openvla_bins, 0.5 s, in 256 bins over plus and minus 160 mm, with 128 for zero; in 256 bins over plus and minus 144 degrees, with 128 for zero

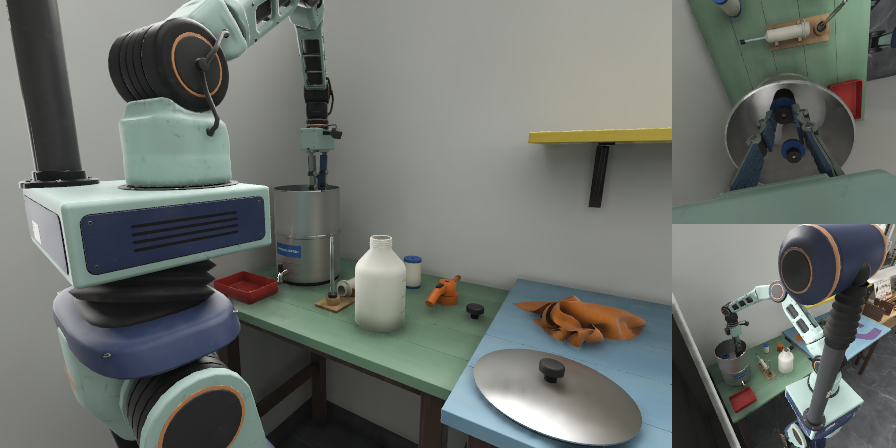R -52 -95 1057, 0 98 21, -54 18 -83, 29. Base. Camera 388, -1 -98 -20

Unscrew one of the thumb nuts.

127 128 128 128 76 117 0 128 128 128
